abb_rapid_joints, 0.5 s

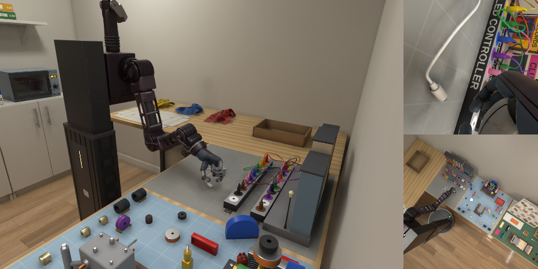R joints 2 10 101 111 8 -69 -82, -1 -624 41, -56 -51 -65, 75 -64 -14, 9, tips 15 24 91, 15 54 91, 6 37 62, -8 34 56, -18 33 50. Torso joints 664. Base. Camera -612 -1045 490, 74 58 -35, 63 -78 3
MoveAbsJ [1.7,10.1,101.5,110.8,7.7,-68.8,-82.4], vmax, fine, tool0;
g_MoveTo 8.5;
Set_thumb [14.9,24.4,91.0];
Set_index [14.7,54.1,91.4];
Set_middle [5.6,36.8,62.1];
Set_ring [-8.0,34.2,55.5];
Set_little [-17.6,32.7,50.1];
Set_torso [663.8];
Set_base [0.0,0.0,0.0];

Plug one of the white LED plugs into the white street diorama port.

MoveAbsJ [-11.4,5.3,99.4,111.3,33.3,-67.8,-84.1], vmax, fine, tool0;
g_MoveTo 8.6;
Set_index [14.7,53.9,91.3];
Set_middle [5.6,36.3,61.7];
Set_little [-17.8,33.2,49.6];
Set_base [0.0,-0.1,0.0];
